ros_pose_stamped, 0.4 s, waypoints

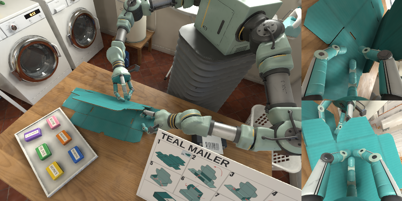R 577 116 910, 10 96 -26, 86 4 50, 9, tips 0 -11 147, 10 6 147, -14 7 148. L 523 220 842, 53 -60 -61, 40 -46 79, 33, tips 0 25 147, 21 -10 146, -22 -10 146. Base. Camera 653 531 1466, -26 -53 -81, -92 38 5
right_pose: {position: {x: 0.5771, y: 0.1157, z: 0.9102}, orientation: {x: -0.425, y: -0.671, z: -0.545, w: 0.269}}
right_gripper: {position: 0.0091}
right_thumb: {thumb_x: 0.0000, thumb_y: -0.0110, thumb_z: 0.1465}
right_index: {index_x: 0.0097, index_y: 0.0056, index_z: 0.1467}
right_middle: {middle_x: -0.0139, middle_y: 0.0068, middle_z: 0.1481}
left_pose: {position: {x: 0.5233, y: 0.2196, z: 0.8423}, orientation: {x: 0.839, y: 0.317, z: 0.157, w: 0.414}}
left_gripper: {position: 0.0326}
left_thumb: {thumb_x: 0.0000, thumb_y: 0.0252, thumb_z: 0.1465}
left_index: {index_x: 0.0211, index_y: -0.0100, index_z: 0.1457}
left_middle: {middle_x: -0.0224, middle_y: -0.0096, middle_z: 0.1462}
base: {forward: 0.0000, left: 0.0000, turn_left: 0.000}

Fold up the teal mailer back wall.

right_pose: {position: {x: 0.5204, y: 0.0635, z: 0.9475}, orientation: {x: -0.393, y: -0.538, z: -0.614, w: 0.423}}
right_gripper: {position: 0.0096}
right_thumb: {thumb_x: 0.0000, thumb_y: -0.0107, thumb_z: 0.1470}
right_index: {index_x: 0.0095, index_y: 0.0054, index_z: 0.1467}
right_middle: {middle_x: -0.0148, middle_y: 0.0052, middle_z: 0.1485}
left_pose: {position: {x: 0.5234, y: 0.2180, z: 0.8364}, orientation: {x: 0.841, y: 0.317, z: 0.154, w: 0.410}}
left_gripper: {position: 0.0392}
left_thumb: {thumb_x: 0.0000, thumb_y: 0.0246, thumb_z: 0.1459}
left_index: {index_x: 0.0200, index_y: -0.0168, index_z: 0.1468}
left_middle: {middle_x: -0.0235, middle_y: -0.0202, middle_z: 0.1482}
base: {forward: -0.0003, left: -0.0001, turn_left: 0.000}
